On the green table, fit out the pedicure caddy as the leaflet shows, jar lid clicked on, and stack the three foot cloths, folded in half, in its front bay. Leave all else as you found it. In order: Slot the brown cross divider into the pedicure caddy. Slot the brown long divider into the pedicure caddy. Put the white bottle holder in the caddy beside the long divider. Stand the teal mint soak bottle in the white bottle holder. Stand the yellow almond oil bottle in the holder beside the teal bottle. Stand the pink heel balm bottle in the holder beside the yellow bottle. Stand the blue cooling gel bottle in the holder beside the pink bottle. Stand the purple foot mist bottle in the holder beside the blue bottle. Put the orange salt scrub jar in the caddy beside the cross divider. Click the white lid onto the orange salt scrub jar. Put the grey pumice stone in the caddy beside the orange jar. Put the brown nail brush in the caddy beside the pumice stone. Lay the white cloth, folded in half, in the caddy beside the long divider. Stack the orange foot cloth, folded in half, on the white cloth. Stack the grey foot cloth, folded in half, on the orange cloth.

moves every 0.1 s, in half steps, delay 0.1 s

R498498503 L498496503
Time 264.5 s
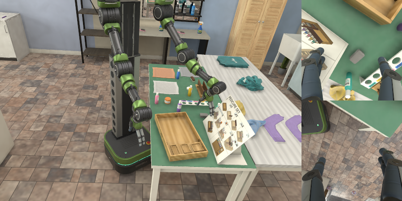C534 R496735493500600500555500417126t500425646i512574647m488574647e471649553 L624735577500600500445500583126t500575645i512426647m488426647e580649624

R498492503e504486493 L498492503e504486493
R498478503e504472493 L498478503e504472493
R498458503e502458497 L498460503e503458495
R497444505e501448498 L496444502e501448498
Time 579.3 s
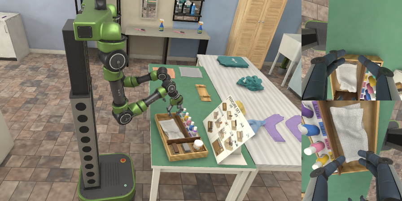C534 R561728550498600500402498483031t500476646i512523646m488524647e474700504 L553728596498600500599502517030t500524645i512477647m488477647e456700604

B505557494
B505560493
B505562493
B506564493
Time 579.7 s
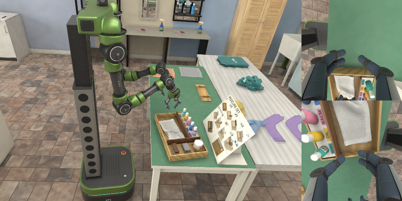C534 R558728572498600500401498485031t500476646i512523646m488524647e471700527 L551728619498600500599502515030t500524645i512477647m488477647e455700628

B506567493
B506569493
B506570492
B506571492
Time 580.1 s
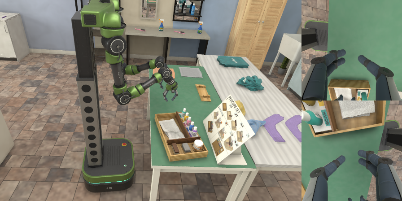C534 R557728599498600500401498487031t500476646i512523646m488523647e468700555 L550728645498600500599502513030t500524645i512477647m488477647e454700656

B506572492
B506573492
B506574492
B506575492
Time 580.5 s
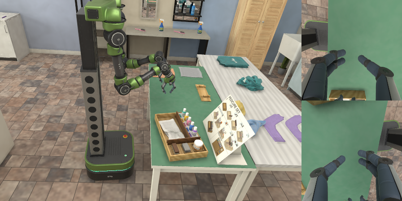C534 R555728627498600500401498489031t500476646i512523646m488523647e466700585 L550728674498600500599502510030t500524645i512477647m488477647e454700687

B507575492
B507574492
B506574492
B506573492
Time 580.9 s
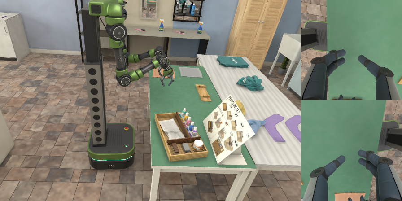C534 R554728656498600500400498492031t500476646i512523646m488523647e464700617 L550728703498600500600502508030t500524645i512477647m488477647e455700718

B506572492
B506571492
B506570492
B506568493
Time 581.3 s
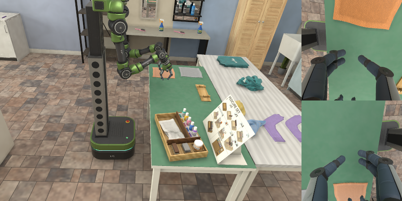C534 R554728684498600500400498494031t500476646i512523646m488523647e463700647 L551728731498600500600502506030t500524645i512477647m488477647e456700749

B506566493
B506564493
B505562493
B505559494
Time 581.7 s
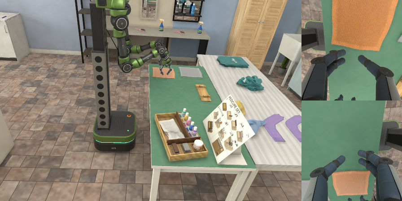C534 R555728710498600500400498496031t500476646i512523646m488523647e463700675 L553728757498600500600502504030t500524645i512477647m488477647e459700777

B505557494
B504554494
B504551494
B504547495
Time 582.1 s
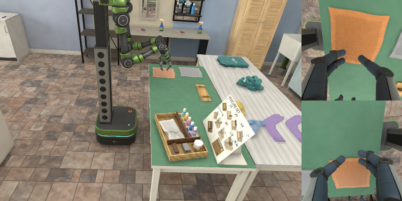C534 R555728732498600500400498498031t500476646i512523646m488523647e463700700 L555728779498600500600502502030t500524645i512477647m488477647e461700802

B504543495
B503540496
B503537496
B503533496
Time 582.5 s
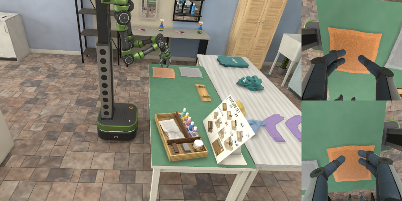C534 R556728749498600500400498499031t500476646i512523646m488523647e463700718 L556728796498600500600502500030t500524645i512477647m488477647e463700820

B502528497
B502524498
B502520498
B501516498
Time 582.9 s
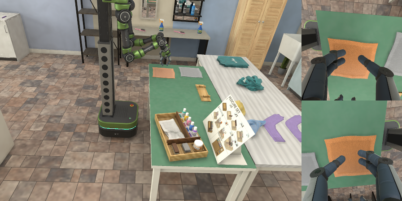C534 R557728760498600500400498500031t500476646i512523646m488523647e464700731 L557728807498600500600502499030t500524645i512477647m488477647e464700833

B501512499
B501508499
hold
hold
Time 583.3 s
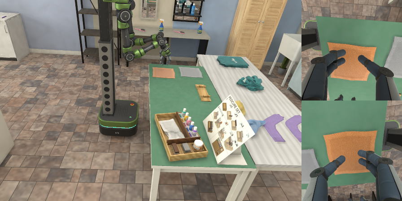C534 R557728764498600500400498501031t500476646i512523646m488523647e464700736 L558728811498600500600502499030t500524645i512477647m488477647e465700838

hold
hold
hold
hold
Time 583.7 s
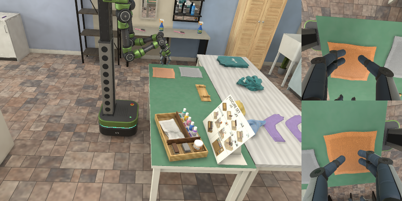C534 R557728763498600500400498501031t500476646i512523646m488523647e464700736 L558728810498600500600502499030t500524645i512477647m488477647e465700838

R498512498 L498512498
R498526492 L498526492
R497542486 L495542488
R497552484 L495552484500500498500
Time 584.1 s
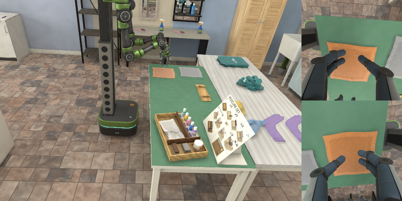C534 R557730763498600500400498501031t500476646i512523646m488523647e463700736 L558730810498600500600502499030t500524645i512477647m488477647e464700838

R497560482 L497562484
R497566482500500500500 L497568482
R497570480 L497570482
R497570480 L495570480
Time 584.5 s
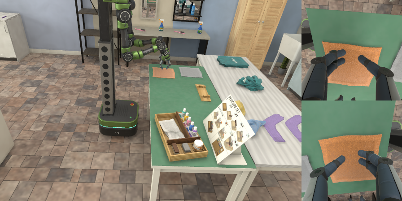C534 R557740760497600500400497501031t500476646i512523646m488523647e461701734 L558740807498600500600502499030t500524645i512477647m488477647e463700839

R497568480500500500500 L497568480500500498500
R497564482 L497564482
R497556484 L497556484
R497548486 L495548486
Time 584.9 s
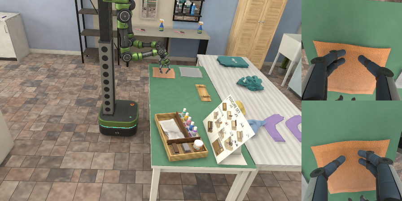C534 R557751757497600500400497501031t500476646i512523646m488523647e458701734 L557751804498600500600502499030t500524645i512477647m488477647e462701839

R498536492 L498536492
R498526496 L498526496
R498518498 L498518498
R498514500 L498516500
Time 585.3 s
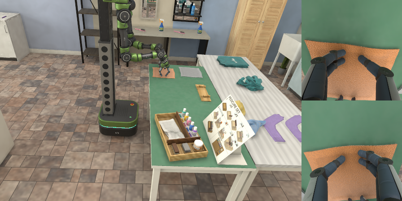C534 R557757756497600500400497501031t500476646i512523646m488524647e458701733 L557757803499600500600501499030t500524645i512477647m488477647e462701839

hold
R498504500
hold
hold
Rt500505500i500496500m500494500 L498502500t500495500i500505500m500505500
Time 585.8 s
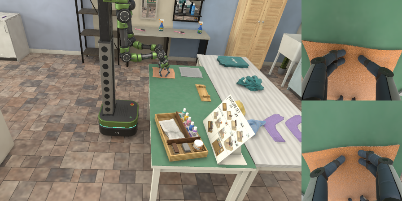C534 R557759755497600500400497501031t500476646i512523646m488523647e457701733 L557759803499600500600501499030t500524645i512477647m488477647e462700839

R498502500
Rt500506500i500495500
Rt500506499i500495500m500494499 Lt500495500i500506500m500506500
Rt500507499i500495500m500493499 Lt500495500i500506500
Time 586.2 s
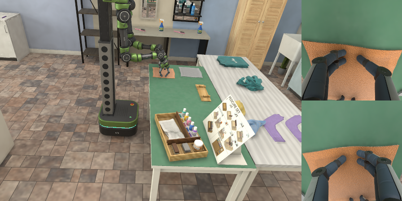C534 R557758755498600500400498501024t500478646i512520647m488519647e457701733 L557759803499600500600501499024t500520645i512478647m488480647e462700839

Ri500495500 Lt500495500i500507499m500506500
Rt500506500i500495500m500494500 Lt500495500i500502499m500506499
Rt500505500i500495500m500495500 Lt500495500m500507499
Rt500505500i500494500m500495500 Lt500494500m500507499
